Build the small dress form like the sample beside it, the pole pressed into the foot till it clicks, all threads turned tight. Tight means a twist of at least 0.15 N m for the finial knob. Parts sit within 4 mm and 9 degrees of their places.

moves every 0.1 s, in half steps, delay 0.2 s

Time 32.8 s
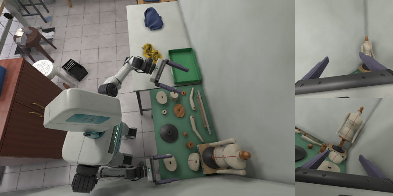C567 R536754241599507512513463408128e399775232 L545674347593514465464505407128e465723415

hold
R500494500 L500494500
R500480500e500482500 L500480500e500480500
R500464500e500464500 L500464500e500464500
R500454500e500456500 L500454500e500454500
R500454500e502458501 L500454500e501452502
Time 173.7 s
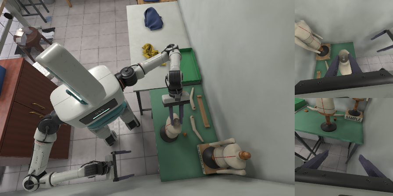C567 R468762247570571512518500402128e347719227 L535701296510578438401501484043e534684404

hold
L499486511
L496462530
L496458553
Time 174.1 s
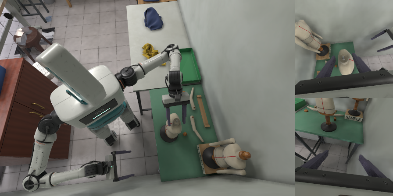C567 R468762247570571512518500402128e347719227 L535701297510578438401501485070e534684404

L498476575498502501500
Re498500501 L504504590498504501500e444536574
L510528597498506501500
L516546595498506501500
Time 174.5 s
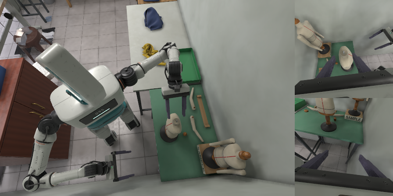C567 R468762247570571513518500402128e347719227 L534695310510577437401501485070e526688415

L520552596500506500500
L526554593500506500500
L529556590500504500500e421546536
L533558588500504500500e428544526
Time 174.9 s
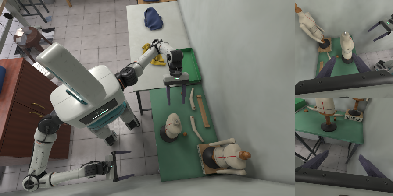C567 R468762247570571513518500402128e347719227 L538706333507576435400500490070e506699431

L536560585500504500500e437534520
L539564582500504500500e447530513
L541566580499506498500e460526507
L544568577499506498500e472520504
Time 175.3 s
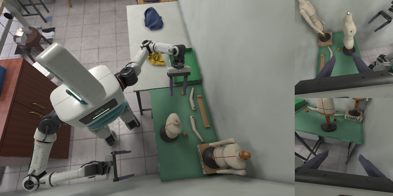C567 R468762247570571513518500402128e347719227 L546719352504575434400500493070e491707435

L546570575500504500500e484516500
L545572571500504500500e495516495
L544576569499504498500
L545578564498504499500
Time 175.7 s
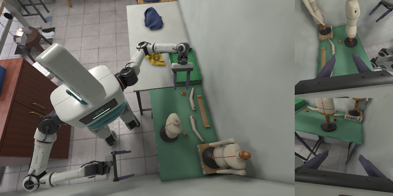C567 R468762247570571512518500402128e347719227 L555734369501574432400500498070e487712435

L544580562
L541584559499504498500
L538586556499504498500e527516484
L533590553498504499500e534518480
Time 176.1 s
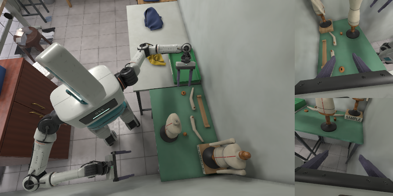C567 R468762247570571512518500402128e347719227 L563750381500572431400500500070e491713433

L527594551498504501500e535516478
L519574538
L509534518
L502506506501500498500
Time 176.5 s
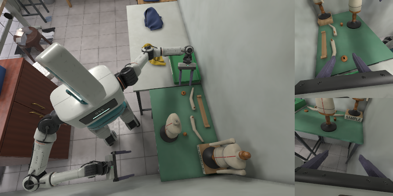C567 R468762247570571512518500402128e347719227 L570769392497570429400499504070e498717428

hold
hold
L499522480502498501500
L497542459502496501500
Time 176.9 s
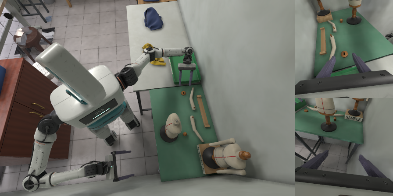C567 R468762247570571512518500402128e347719227 L570772393497571429400501504070e498717428

L497548451500496500500
L498546455
L498538461
L498528471
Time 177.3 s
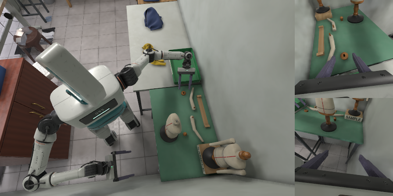C567 R468762247570571512518500402128e347719227 L570780385498571430400500502070e497722427

L500516484
hold
hold
L501498502500498500460
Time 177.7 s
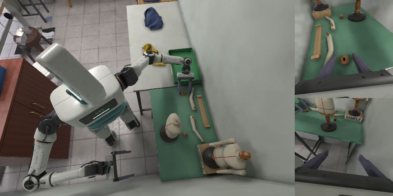C567 R468762247570571512518500402128e347719227 L570785380498571430400500502070e497723426

L500498500500498500460
L500500500500500500460e499506496
hold
L500500500500500500460
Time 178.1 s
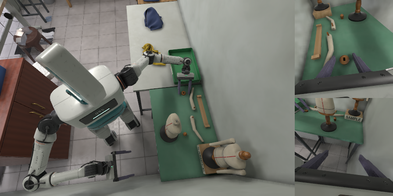C567 R468762247570571512518500402128e347719227 L570785380499571430400500501067e496724426

L500500500500500500460
L500500500500500500490
L500500500500500500490
L500500500500500500490
hold
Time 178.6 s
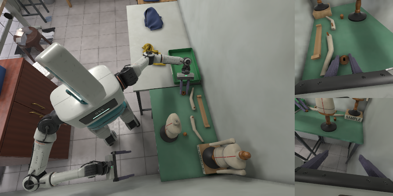C567 R468762247570571512518500402128e347719227 L569785380499571430400500502038e496724425

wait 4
L500468500
L499434498
L497416488e490476517
L496412476500498500500e490482515
L492412465500494500500e487484514
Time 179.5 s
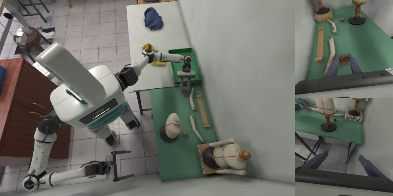C567 R468762247570571512518500402128e347719227 L569771378500571430400500501038e495720428

L488410456498494501500e489484511
L484410450498494501500e493484510
L480412451498494501500e496488507
L478414450498496501500
